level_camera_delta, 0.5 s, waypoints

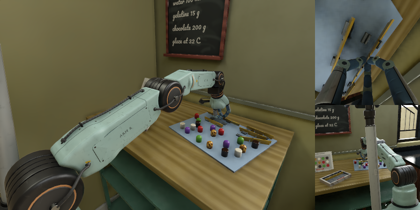R 346 415 808, 36 90 24, 75 -43 50, 0, tips 0 -11 146, 6 3 146, -5 4 146. Base. Camera 454, -1 39 92, 100 3 0

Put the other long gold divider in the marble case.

R453435500494493503499t500510495i488494492m513492492
